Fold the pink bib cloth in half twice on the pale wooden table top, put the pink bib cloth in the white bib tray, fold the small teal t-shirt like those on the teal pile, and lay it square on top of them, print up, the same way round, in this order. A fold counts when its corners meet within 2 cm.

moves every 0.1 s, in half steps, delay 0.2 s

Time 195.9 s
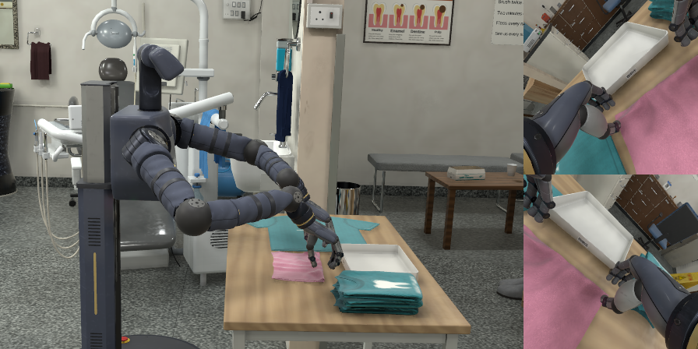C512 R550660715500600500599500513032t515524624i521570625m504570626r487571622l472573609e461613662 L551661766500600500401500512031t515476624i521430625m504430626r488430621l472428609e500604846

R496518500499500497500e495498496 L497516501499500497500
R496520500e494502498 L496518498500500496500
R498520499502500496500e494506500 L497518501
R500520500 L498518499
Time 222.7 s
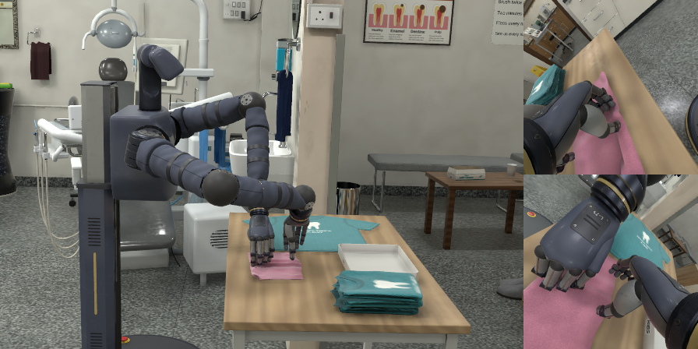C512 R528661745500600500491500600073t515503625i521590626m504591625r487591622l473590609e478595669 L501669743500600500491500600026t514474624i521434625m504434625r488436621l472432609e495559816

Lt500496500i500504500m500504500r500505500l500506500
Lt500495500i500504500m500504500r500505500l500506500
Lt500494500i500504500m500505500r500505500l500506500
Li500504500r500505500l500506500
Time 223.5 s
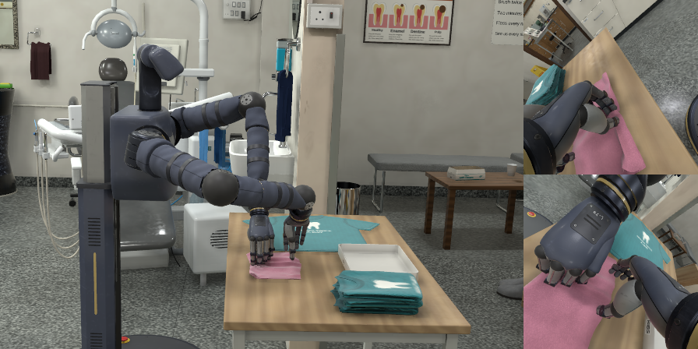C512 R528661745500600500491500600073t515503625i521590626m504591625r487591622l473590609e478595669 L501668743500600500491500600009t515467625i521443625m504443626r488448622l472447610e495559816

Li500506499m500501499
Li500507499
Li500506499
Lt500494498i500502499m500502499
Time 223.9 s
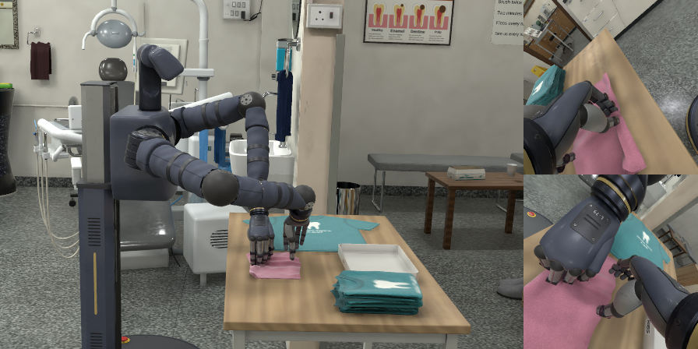C512 R528661745500600500491500600073t515503625i521590626m504591625r487591622l473590609e478595669 L501668742500600500491500600007t515468625i521447626m504445626r488452622l472451610e495559816

Lt502480494i499508496m501506498
Lt504468487i498514493m501509497
Lt505463482i498519491m501510496
hold
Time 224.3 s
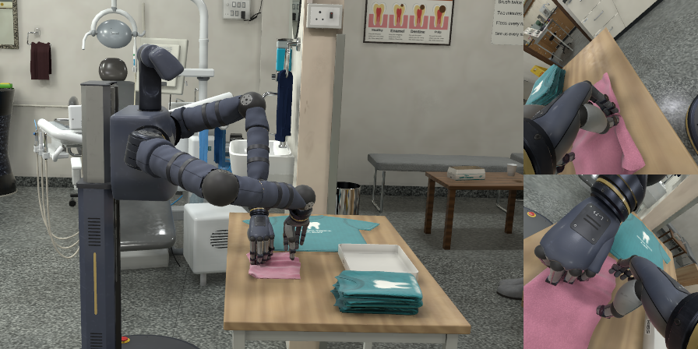C512 R528661745500600500491500600073t515503625i521590626m504591625r487591622l473590609e478595669 L501669743500600500491500600001t515463624i521449625m504446625r488453622l472451610e495559816

Li500521490
Lt505465482i499522490
Lm501510495
hold
Lt504465481m500510495
hold
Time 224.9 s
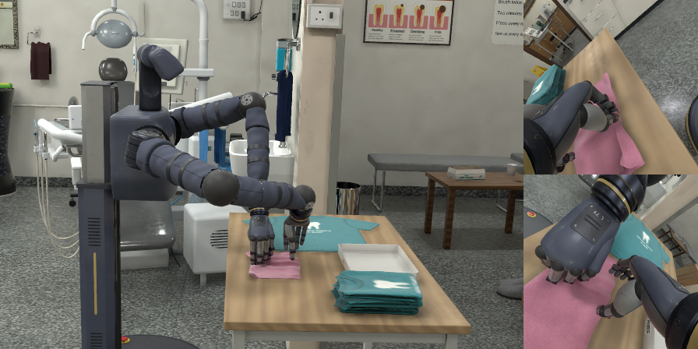C512 R528661745500600500490500600073t515503625i521590626m504591625r487591622l473590609e478595669 L502668743500600500491500600000t516461624i521448626m505447625r488453622l472451610e495559817

hold
hold
hold
hold
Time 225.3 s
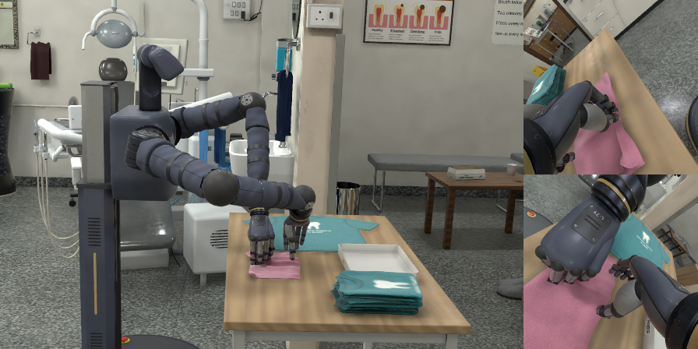C512 R528661745500600500491500600073t515503625i521590626m504591625r487591622l473590609e478595669 L502668743500600500491500600000t516461624i522448626m503448625r488453622l472451610e495559817

Li497522489
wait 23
R500502500
R500506500
R500510500 L497502501
R500512500 L499500502
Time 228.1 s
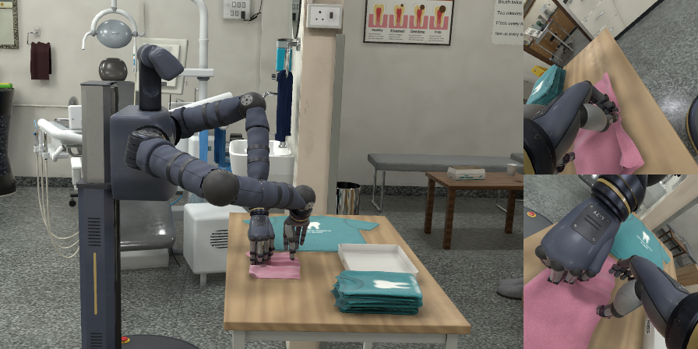C512 R528662745500600500491500600073t515503625i521590626m504591625r487591622l473590609e478596669 L502668743500600500491500600000t516461624i522448626m503448625r488453622l472451610e495559817

R500514500 L500498500
R498516499 L500496500
R497516501 L500494500
R499516502 L500492500
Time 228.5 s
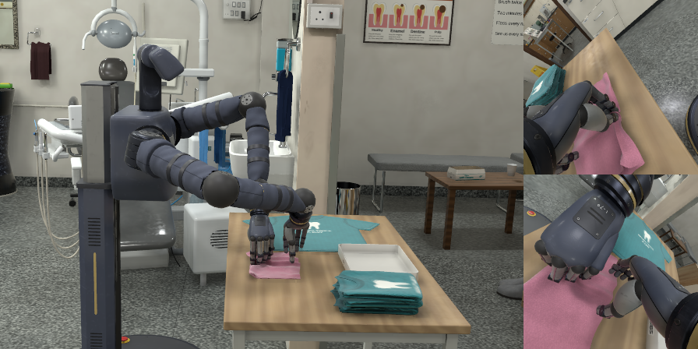C512 R528664745500600500491500600073t515503625i521590626m504591625r487591622l473590609e478597670 L502668743500600500491500600000t516461624i522448626m503448625r488453622l472451610e495558817

R500514500 L500492500
R501512498 L497492501
R500510500 L497494501
R500506500 L500496500
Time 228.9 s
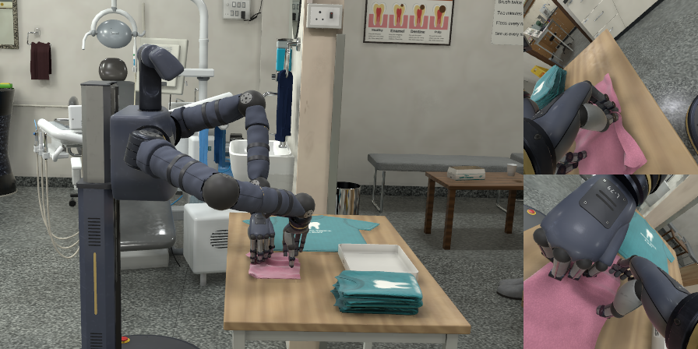C512 R528668745500600500490500600073t515503625i521590626m504591625r487591622l473590609e478598670 L502667743500600500491500600000t516461624i522448626m503448625r488453622l472451610e494557817

R500504500
hold
hold
hold
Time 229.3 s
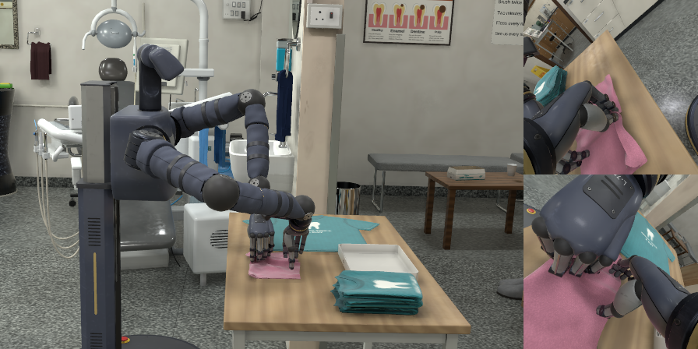C512 R528669745500600500491500600072t515503625i521590626m504590625r487591622l473590609e478599670 L501666743500600500491500600000t516461624i522448626m503448625r488453622l472451610e494557817

Rt500508500i500494500m500492500r500493500l499493500 L500498500
Rt500511500i500490500m500488500r500489499l499489500 L500496500
Rt500511500i500490500m500488500r500489499 L500496500
Rt500511500i500490500m500488500r500488500l500490500 L500496500
Rt500510500i500489500m500488500r500488500 L500496500
Rt500510500i500487500m500489500r500488500
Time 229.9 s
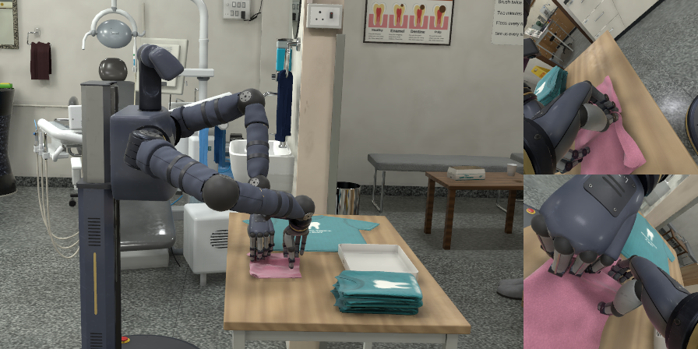C512 R528669745500600500491500600053t515512625i521581626m504579625r487580621l472579609e478599670 L501665743500600500491500600000t516461624i522448626m503448625r488453622l472451610e494556817

Rt500510500i500493500m500495500r500495500l500496500 L500498500
Rt500504500i500494500m500497500r500497500l500496500 L500496500
Rt500505499 L500496500
Rt501507498i500493498m500497499r500493500l500492500 L500496500
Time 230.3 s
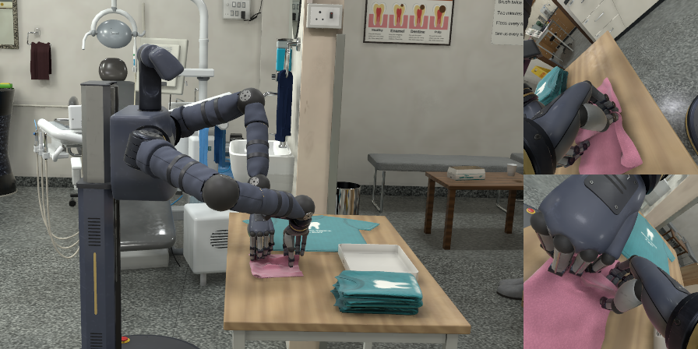C512 R528669745500600500491500600031t515523625i521570626m504568625r487569622l472572610e478599670 L501665743500600500491500600000t516461624i522448626m503448625r488453622l472451610e494555817

Rt502519495i500487497m500494499r500493500
Rt502525492i500485495m500492498 L502496501
Rt501517494i500490497m500495498r500497500l500497499 L500496500
Rt500506499i500495499m500497500r500496500l500497500 L500496500
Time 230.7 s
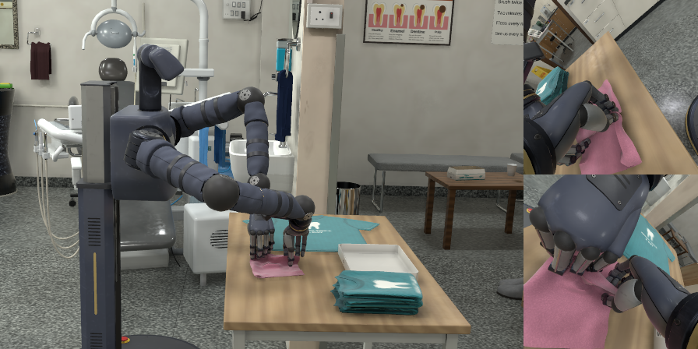C512 R528669745500600500491500600013t516535622i521561624m504563624r487562622l472564610e478599670 L501664743500600500491500600000t516461624i522448626m503448625r488453622l472451610e494555817

Rt500497502i500499501m500500501l500497500 L500496500
Rt500495503r500497500l500497500 L500496500
Rt500495502m500500501r500497500l500497500 L500496500
Rt500496502r500497500l500497500
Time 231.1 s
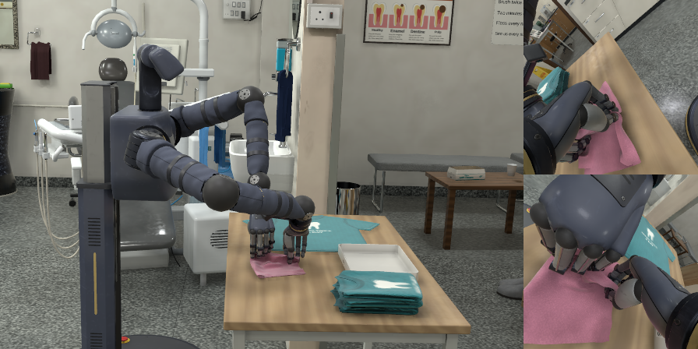C512 R528669745500600500491500600003t516540621i521558624m504560624r487558622l472561609e478599670 L501663743500600500491500600000t516461624i522448626m503448625r488453622l472451610e493554817

Rt500496501i500500501
Ri500501501r500498500l500498500
Rm500500501
Rt500498501
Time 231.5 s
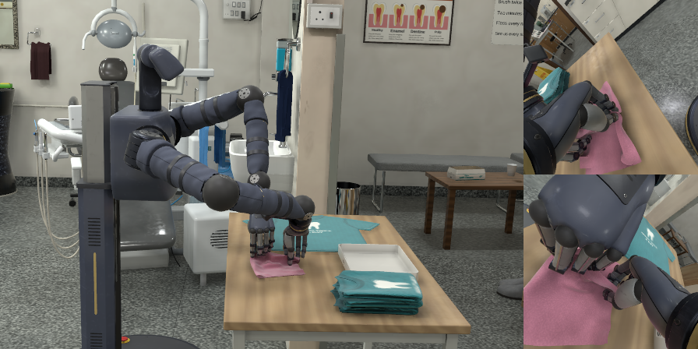C512 R528669745500600500491500600009t516534623i521557625m504559624r487555622l472557609e478599670 L501662743500600500491500600000t516461624i522448626m503448625r488453622l472451610e493554817

hold
R500502500r500499500
R500496500l500499500
R500492500
Rm500499500r500499500
R500496500i500499500l501499500
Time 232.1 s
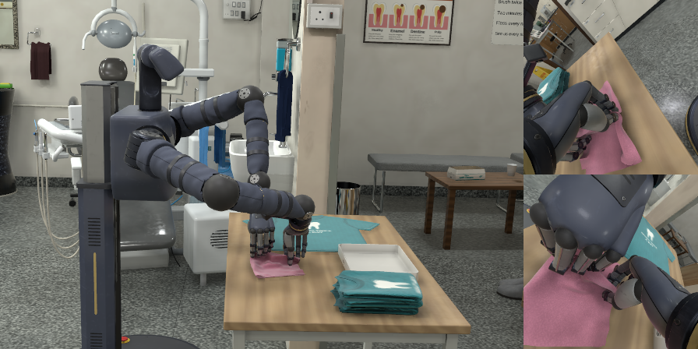C512 R528668745500600500490500600011t515533624i521558625m504559625r487553622l472556609e478598670 L502662743500600500491500600000t516461624i522448626m503448625r488453622l472451610e493554817

hold
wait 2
Rt500503499i500498500m500499500
Rt501514496i499493498m500496499
Rt503526490i499487495m500493497r500499500l500499500
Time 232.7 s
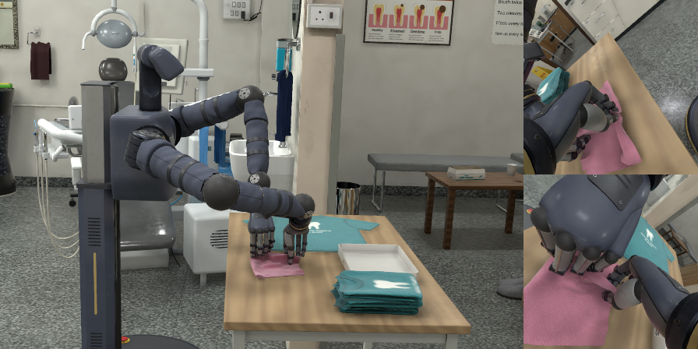C512 R528668745500600500491500600009t515533624i521557625m504558625r487553622l473555609e478598670 L502662743500600500491500600000t516461624i522448626m503448625r488453622l472451610e493554817

Rt504532484i499483492m500491495
Ri499483492m500492496r500498500l500498500
Rm500492496
Rt503529485i498482492
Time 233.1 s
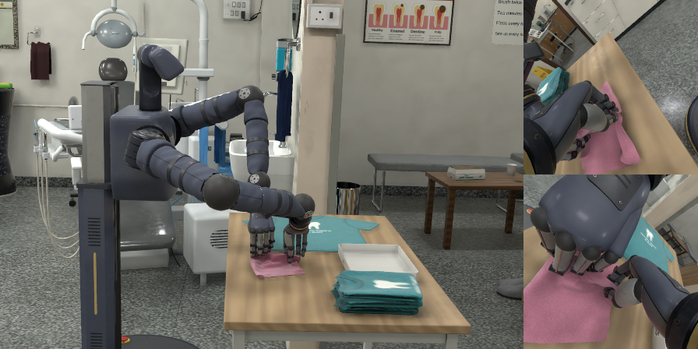C512 R528668745500600500491500600000t516540622i521554625m504555624r487552622l473554609e478598670 L502662743500600500491500600000t516461624i522448626m503448625r488453622l472451610e493554817

Rm501492497r500499500l500499500
Ri500480492r500499500
Rt502529485i494482492m501491497r500498500l500498500
hold
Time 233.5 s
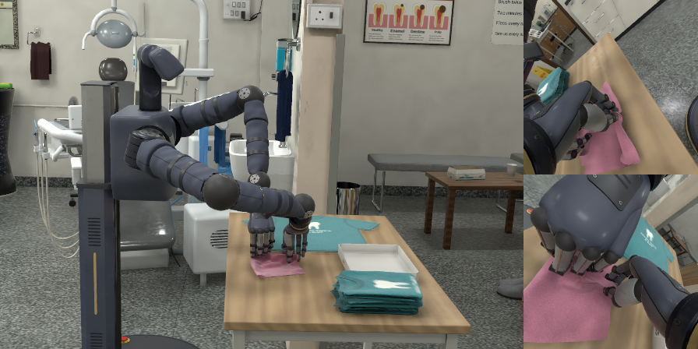C512 R528668745500600500491500600000t517542622i526553625m504554624r487550622l473552609e478598670 L502662743500600500491500600000t516461624i522448626m503448625r488453622l472451610e493554817

Ri495481491m500491496
Rt503529485r500499500l500499500
hold
Ri497479491m501491496r500499500l500499500
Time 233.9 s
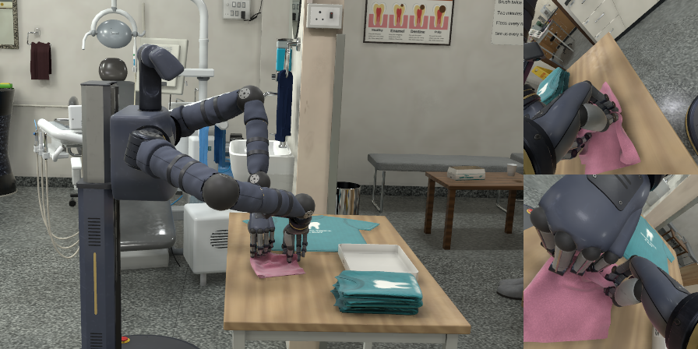C512 R528668745500600500491500600000t515543622i522555626m503553624r487549622l473551609e478598670 L502662743500600500491500600000t516461624i522448626m503448625r488453622l472451610e493554817

hold
Rt505529484i498478490r500499500
Ri497478490m502490495l500499500
L499498502
R500496500 L500494500
R500490500 L500488500
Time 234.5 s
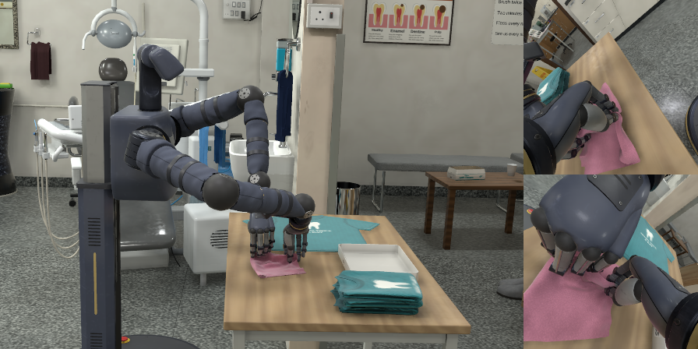C512 R528668745500600500490500600000t515543622i522555626m504553625r487547622l472549610e478598670 L501662743500600500491500600000t516461624i522448626m503448625r488453622l472451610e493553817

R500482500 L500482500
R500476500 L497476501
R500470500 L499472502
R499468502 L500468500
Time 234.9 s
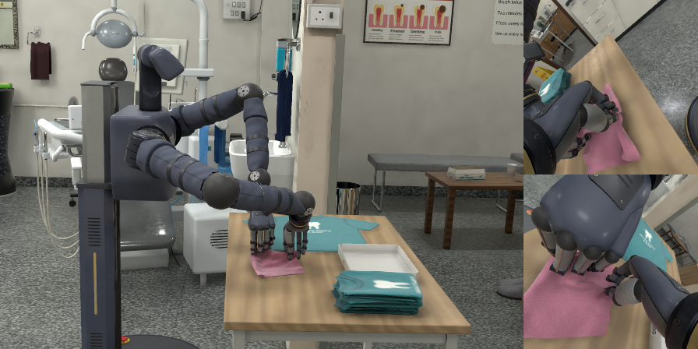C512 R528664745500600500491500600000t516543622i522555626m505553625r487547622l473549610e478597669 L501659743500600500491500600000t516461624i522448626m503448625r488453622l472451610e492550818

R499468502 L500466500
R500468500 L500468500
R500468500 L500468500e495482513
R501468503 L501468503e495482517
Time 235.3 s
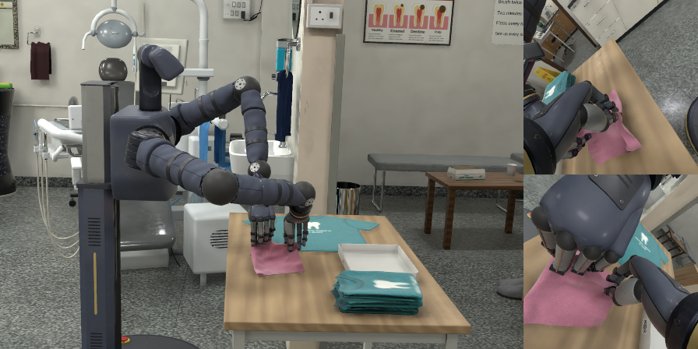C512 R528657745500600500490500600000t516543622i522555626m505553625r487547622l473549610e477594669 L502652743500600500491500600000t516461624i522448626m503448625r488453622l472451610e489545819

R502466505 L501468507
R501466507500502500500 L501466509499502502500
R502466512 L502466512
R503468514 L502468516500502500500e497484529
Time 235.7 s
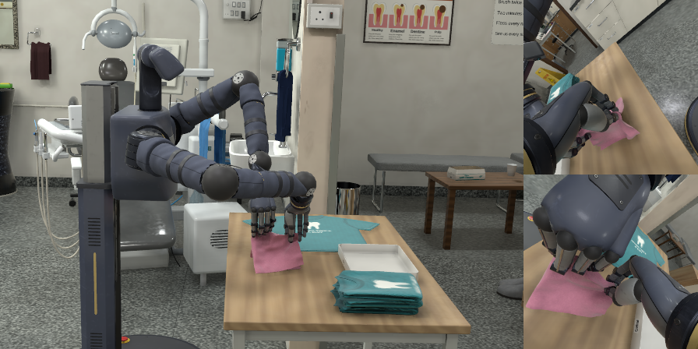C512 R528649746500600500491500600000t516543622i522555626m505553625r487547622l473549610e477591668 L502644744500600500491500600000t516461624i522448626m503448625r488453622l472451610e488541823

R504470517500502500500 L503470519e498488532
R503474519 L503474519500502500500e500490532
R501480518500502500500 L501480520e501494530
R502486520 L502486522502502501500e501496530
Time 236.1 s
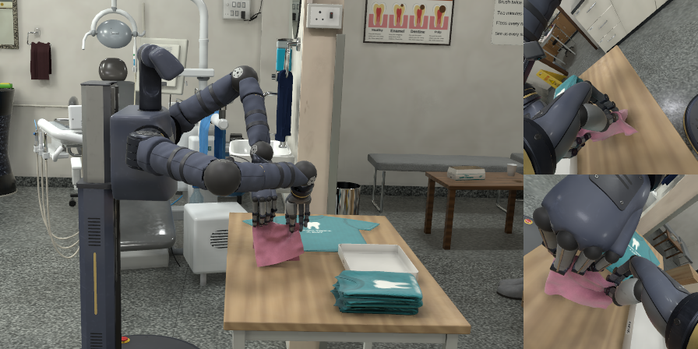C512 R529643750500600500492500600000t516543622i522555626m505553625r487547622l473549610e479588670 L502638748500600500493500600000t516461624i522448626m503448625r488453622l472451610e488538830

R502490522500502500500 L503488525502502501500
R503490525 L504490528500502500500
R503490529500502500500 L502492531500502500500
R503492529500504500500 L502492533500502500500
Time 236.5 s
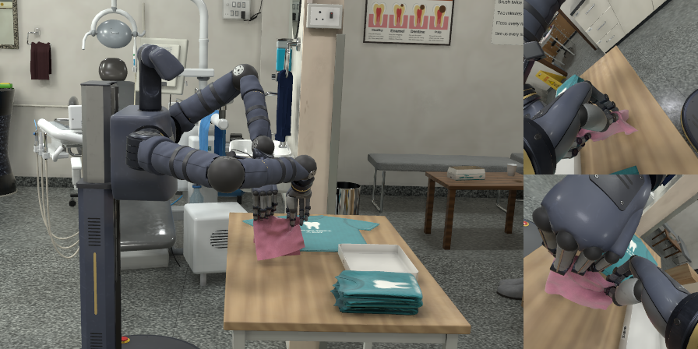C512 R529640754500600500494500600000t516543622i522555626m505553625r487547622l473549610e481587672 L503635753500600500494500600000t516461624i522448626m503448625r488453622l472451610e488537836

R501494529 L502494531500502500500
R502496527500502500500 L502496527500502500500
R502498520 L502498522500502500500
R500500515 L500500515
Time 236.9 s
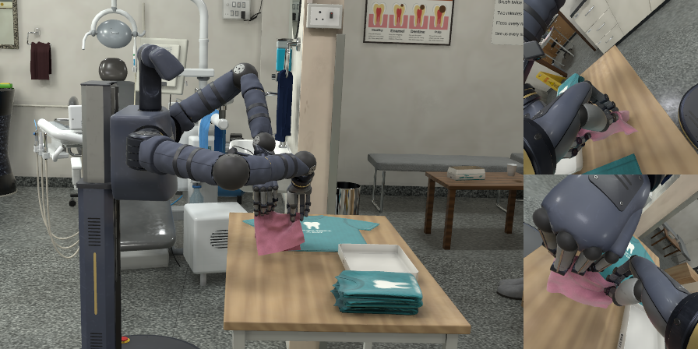C512 R530639761500600500496500600000t516543622i522555626m505553625r487547622l473549610e485586676 L504634760500600500496500600000t516461624i522448626m503448625r488453622l472451610e487536844

L499500508
hold
hold
R500500500
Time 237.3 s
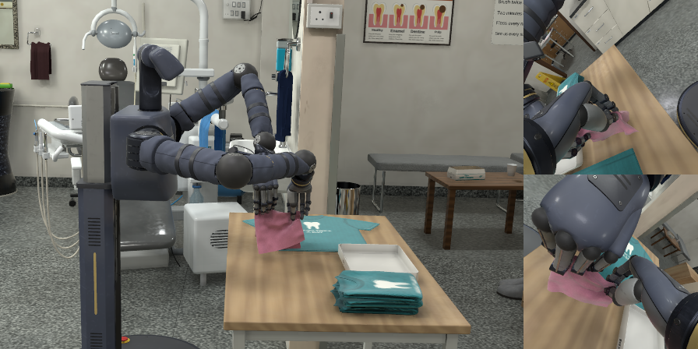C512 R530639763500600500496500600000t516543622i522555626m505553625r487547622l473549610e486586677 L504634762500600500496500600000t516461624i522448626m503448625r488453622l472451610e487536846

hold
hold
hold
hold
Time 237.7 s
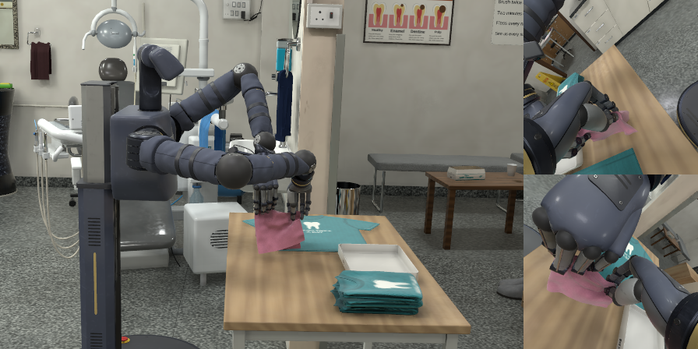C512 R530639763500600500496500600000t516543622i522555626m505553625r487547622l473549610e486586677 L504634762500600500496500600000t516461624i522448626m503448625r488453622l472451610e487536846

R507500503503502499500 L508500507503502499500
R515500506506506500500 L516500515504504500500e507512514
R524500510509508499500 L524500521509508499500
R530500512512508498500 L531500525512510498500
R531500513514510497500 L535500530513510499500
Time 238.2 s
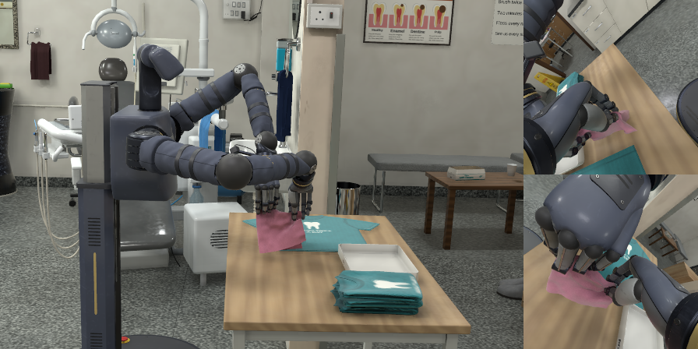C512 R532639764500600503499497600000t516543622i522555626m505553625r487547622l473549610e486587678 L506634764500600502499498600000t516460624i522448626m503448625r488453622l472451610e489538848

R534500512514514497500i497478490 L535500530513512499500e510520513
R533502509514514497500 L535500525516514498500e513526510
R529502508516514498500 L532500522516514498500e514526508
R526502504516514498500 L527502518516512498500e513522501
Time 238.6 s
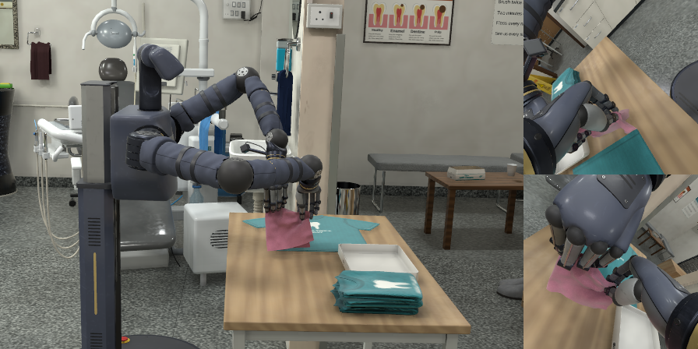C512 R540639767502599513507487599000t516543622i522555626m505553625r487547622l473549610e486590679 L514634771502599512508487599000t516460624i522447626m503447625r488453622l472451610e491543850

R523502503516512498500 L524502516517512496500e512522496
R519502501517512496500 L519502512516514498500e512522492
R515504500517514496500 L518502509516514498500e513522490
R512504498516514498500 L513502505516514498500e512522486
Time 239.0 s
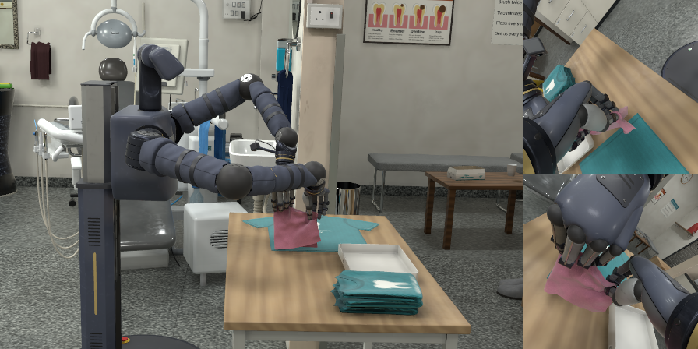C512 R545639768506597525516475595000t515543622i522555626m505553625r487547622l473549610e485595677 L520634775506597524517475595000t515460624i522447626m503447625r488453622l472451610e494548850

R509504499516514498500 L507502503516512498500e508514480
R504504500514512497500 L504504500514512497500e503506476
R500506496514510497500 L501504498514512497500
R496514490512508498500 L497512492512508496500e506510474
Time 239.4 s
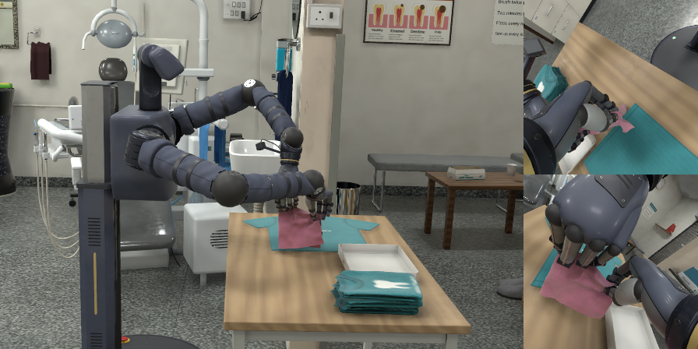C512 R548640769511593535526463589000t515543622i522555626m505553625r487547622l473549610e482599675 L523635777510593535526464590000t515460624i522447626m503447625r488453622l472451610e496551846

R492522482510506497500 L495520485510506496500e509518478
R492526477508504497500 L492526482508504497500e508516471
R491526475508504497500 L492526477508504497500e504510465
R488520476 L490522477e502508468
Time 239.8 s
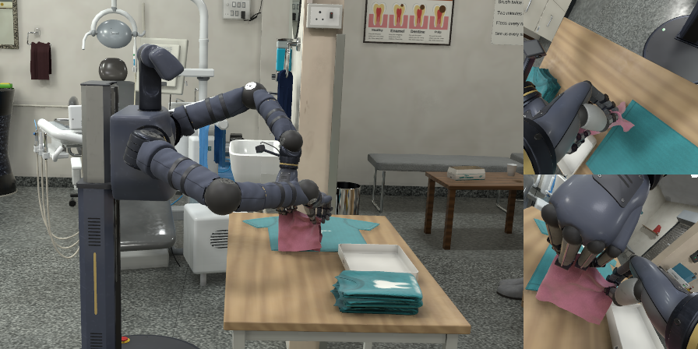C512 R547644766515590542530455584000t515543622i522555626m505553625r487547622l473549610e477604671 L522638775515590542530455584000t515460624i522447626m503447625r488453622l472451610e497554840

R488516476 L490518477
R492514477 L491516475e505518483
R492512477 L489514474e508528486
R490512477 L490514472e509532489
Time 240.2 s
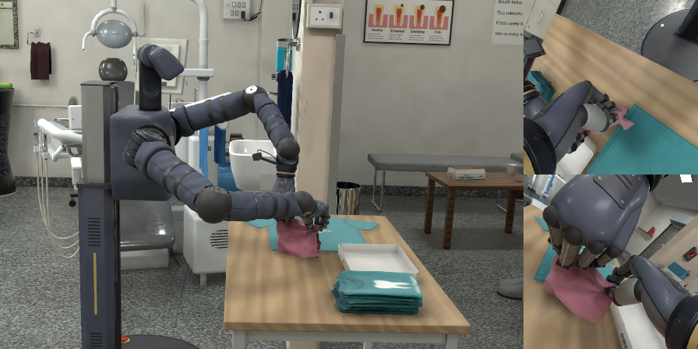C512 R545648760516588544530453583000t515543622i522555626m505553625r487547622l473549610e472607668 L521643770517588544531453583000t515460624i522447626m503447625r488453622l472451610e498557834

R490512477 L490514472e509534489
R492512477 L489514474e507532488
R493514480 L489516474e507536488
R493516480 L491518475e506540490
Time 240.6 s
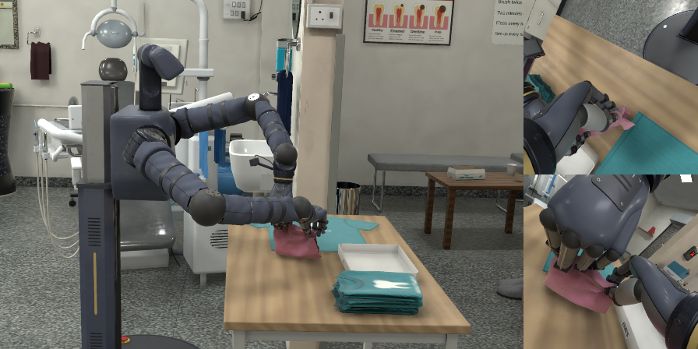C512 R543651755516588544530453583000t515543622i522555626m505553625r487547622l473549610e469608665 L518646763516588544531453583000t515460624i522447626m503447625r488453622l472451610e500564831

R493516480 L490520477e505538487
R492514482 L490520477e503536486
R492516482 L492520477e503540486
R493518480 L492520477e502540486
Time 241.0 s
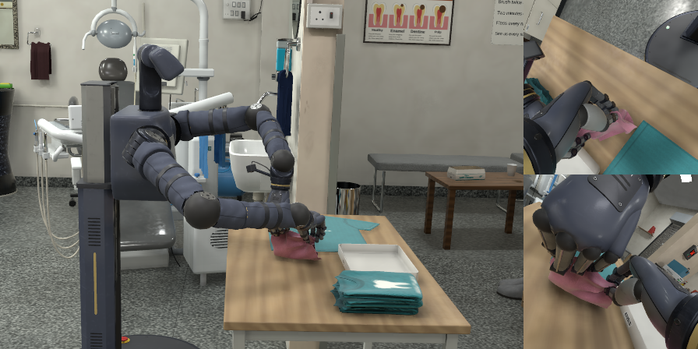C512 R542654751516588544530453583000t515543622i522555626m505553625r487547622l473549610e465610663 L516650758516588544531453583000t515460624i522447626m503447625r488453622l472451610e501573828

R493516480 L492520477e500540483
R492514482 L490522477e499542487
R492516482e494502498 L490522477e498544484
R492516482 L492522477e495540485
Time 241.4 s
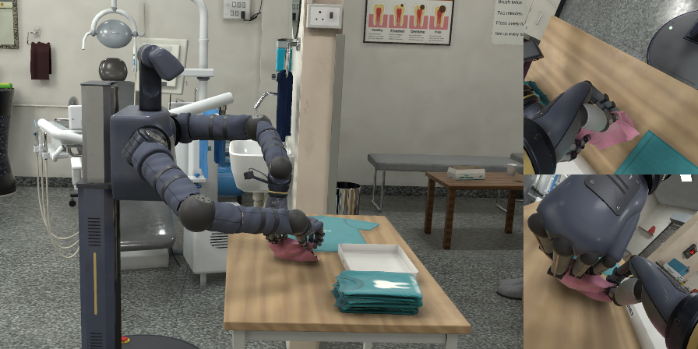C512 R540658746516588544530453583000t515543622i522555626m505553625r487547622l473549610e463611662 L514655753516588544531453583000t515460624i522447626m503447625r488453622l472451610e501582825

R492516482 L492524477e494542483
R492516482 L492524477e492544482
R493516480 L490520477e492538484
R493512480 L490516477e490536483
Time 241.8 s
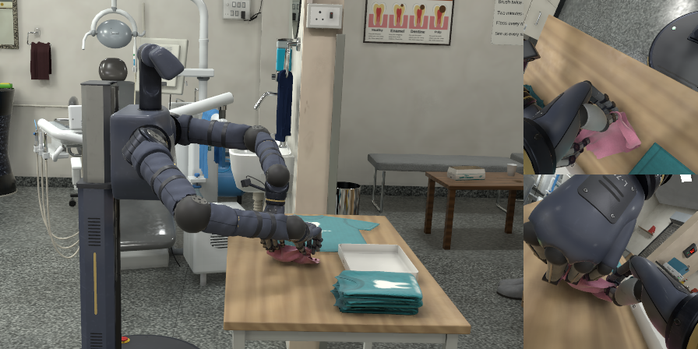C512 R538661742516588544530453583000t515543622i522555626m505553625r487547622l473549610e460612661 L512660748516588544531453583000t515460624i522447626m503447625r488453622l472451610e500592821

R491510479 L490514477e489536480
R490506477 L491510475e487532479
R489508474 L490508472e485530472
R490506472 L488508471
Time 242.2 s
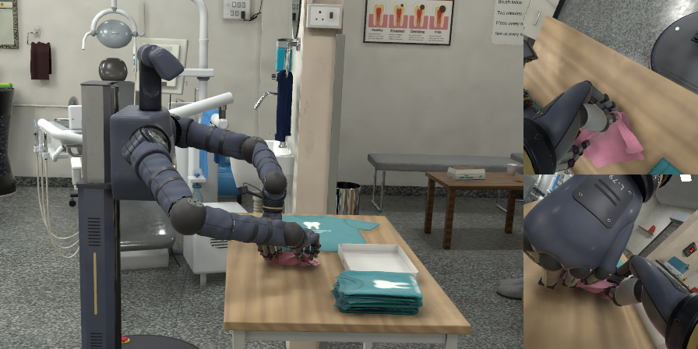C512 R537664738516588544530453583000t515543622i522555626m505553625r487547622l473549610e457612659 L510664742516588544531453583000t515460624i522447626m503447625r488453622l472451610e497599816

R490504472 L488508471
R489504474 L489504474
R490502477 L490502477
R492500482 L492502482
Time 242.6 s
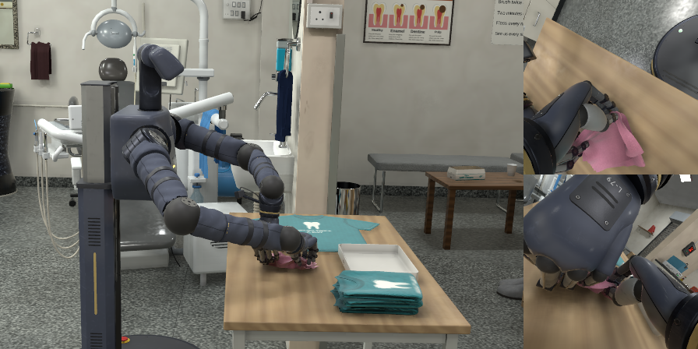C512 R534665731516588544530453583000t515543622i522555626m505553625r487547622l473549610e454611657 L508665736516588544531453583000t515460624i522447626m503447625r488453622l472451610e494602810

R496500488 L495500487
R498500495
hold
R500500500
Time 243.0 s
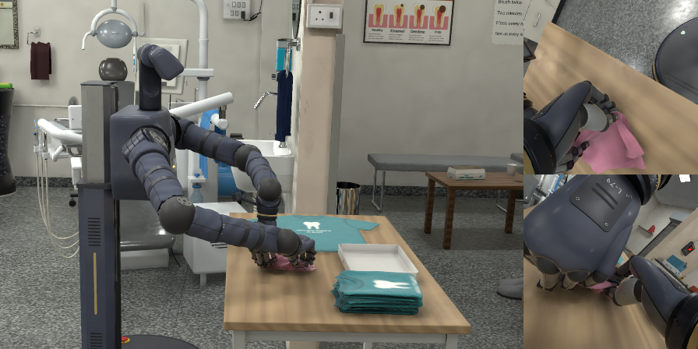C512 R533665728516588544530453583000t515543622i522555626m505553625r487547622l473549610e452611656 L506665732516588544531453583000t515460624i522447626m503447625r488453622l472451610e493602806

L500500500
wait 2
Lt504467483i497523490
Lt503477489i498514494m501504497r499495501l499495500
Lt501499498i499496499m501492499r499487501l498487501
Lt500515501i500485499m501485500r499478500l499481500
